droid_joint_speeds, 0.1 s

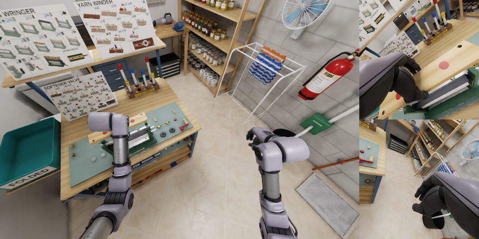R joints 13 21 126 13 -99 17, 488 -356 290, 5 -2 -100, 99 -14 5, 16, tips 15 31 124, 22 63 125, 5 62 125, -11 40 66, -27 38 59. L joints 30 2 101 -16 -97 23, 577 334 285, 0 0 -100, -86 -50 0, 51, tips 15 -13 124, 23 -80 125, 5 -80 125, -12 -43 56, -28 -40 51. Torso joints 649. Base. Head 0 55. Camera 231 0 851, 57 0 -82, 0 -100 0

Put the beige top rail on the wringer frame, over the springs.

[0.00, 0.01, 0.00, 0.01, 0.00, 0.01, 0.84, 0.000, 0.000, 0.000, 0.000, 0.000, 0.000, 0.000, 0.000, 0.000, 0.000, 0.000, 0.000, 0.000, 0.000, 0.000, 0.00, -0.01, 0.00, -0.01, 0.00, 0.00, 0.62, 0.000, 0.000, 0.000, 0.000, 0.000, 0.000, 0.000, 0.000, 0.000, 0.000, 0.000, 0.000, 0.000, 0.000, 0.000, 0.000, 0.010, 0.002, -0.01, 0.00, 0.00]
